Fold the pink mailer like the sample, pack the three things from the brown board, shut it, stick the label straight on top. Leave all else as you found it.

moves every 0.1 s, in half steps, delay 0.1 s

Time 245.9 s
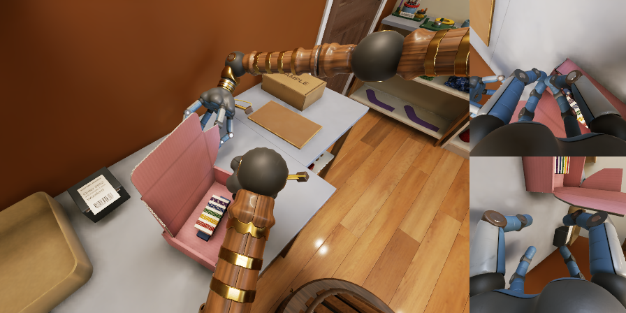C550 R472629378459553426420440502088t500446679i554500679m500554679r447500679e581559372 L510633338500586550572535440000t500504671i515499678m501485679r485501679e486601205

Lt500504504i489501494m498512493r511500494
Lt500507506i494501497m498507497r506500497
hold
hold
Lr505501497
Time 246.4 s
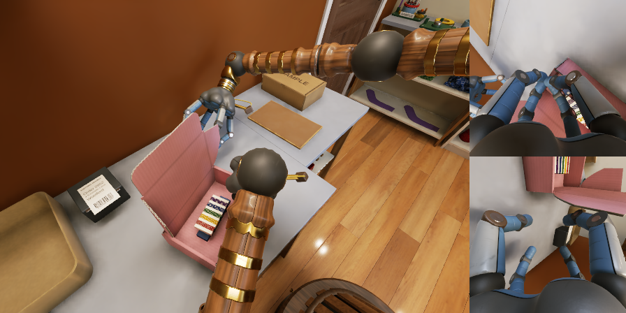C550 R472629378459553426420440502088t500446679i554500679m500554679r447500679e582559372 L510633338499586551572536440000t500503671i514499678m503487678r486499678e487601205

R512498495 L500516503t500507505i492501496m497507496r507501496
R525498488 L500520503m497508496
R536498483500498500500e553512522 L500522503t500508505i493501496m497507496r506501497
R539498480 L500526503
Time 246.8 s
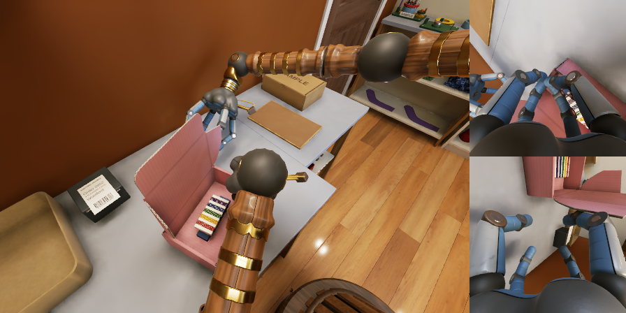C550 R476629376459553426420440501088t500446679i554500679m500554679r447500679e587561374 L510633338499586551572536440000t500503671i514499678m503487678r486499678e487601205

R538498479 Li494501497m497506497
R535500476 L500526503497500500500m497507497
R534500472
R533496465
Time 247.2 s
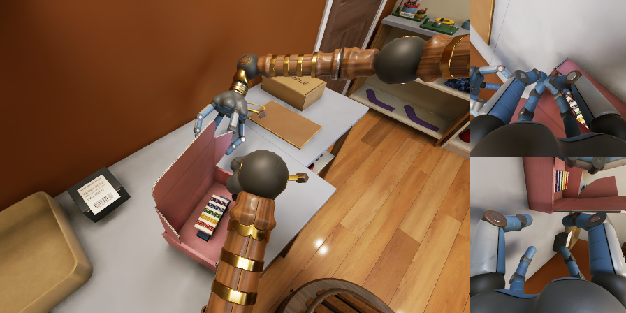C550 R484629372459553426420440501088t500446679i551501678m500554679r447500679e601564378 L510633338499586551571537440000t500503670i514499678m503486678r486499678e487602205

R526490457i504498501e542510507
R518482454
R506472459i505498501
R496466463i507499501
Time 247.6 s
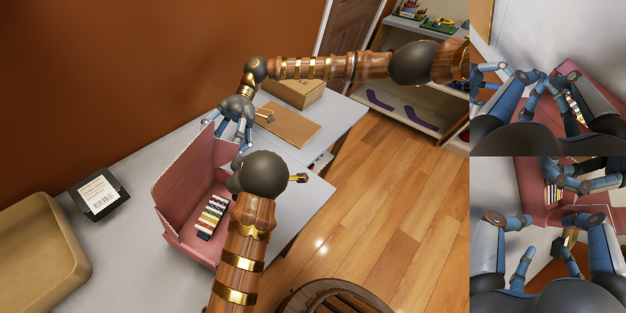C550 R488626363459553426420440501088t500446679i550500678m500554679r447500679e612567379 L510633338499586551571537440000t500503670i514499678m503486678r486499678e487601205

R491468473
R495484486i509501501
Ri508502501
Ri508502502
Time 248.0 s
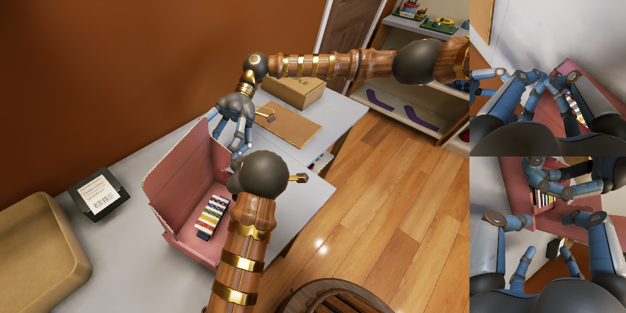C550 R487621358459553426420440501088t500446679i553498678m500554679r447500679e614567380 L510633338499586551571537440000t500503670i514499678m503486678r486499678e487601205

Ri506503502
R496498493t500505500i498502501m500494500r505500500
R488496481i495502500
R485494475t500505500i495501500m500494500r505500500
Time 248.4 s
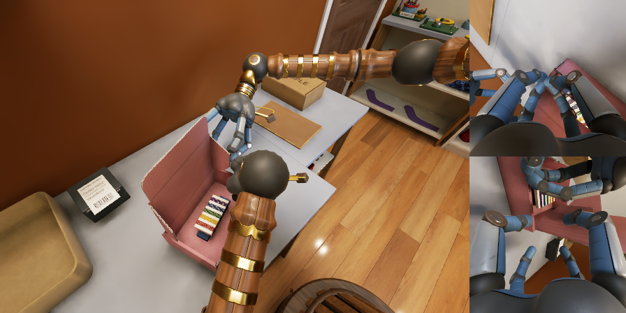C550 R487621357459553425420440501084t500448679i554499679m500551679r448500679e614567380 L510633338499586551571537441000t500503670i514499678m503486678r486499678e487601205

R487496480t500505500i495501500m500494500r505500500e490496501
R488496484t500505500i495501500m500494500r505500500
R489496485t500505500i495501500m500494500r505500500
R489498485t500505500i496501500m500494499r505500500
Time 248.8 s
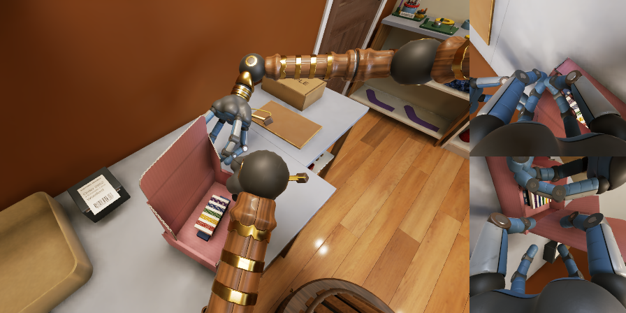C550 R484620353459553425420440501070t500455679i546499678m500544679r454500679e612567380 L510633338499586551571537441000t500503670i514499678m503486678r486499678e487601205

R489496485t500505500i496501501m500494500r505500500
R491496487t500505500i497501501m500494500r505500500
R492496488t500505500i496501501m500495500r505500500
R492496491t500505500i495501500m500494500r505500500
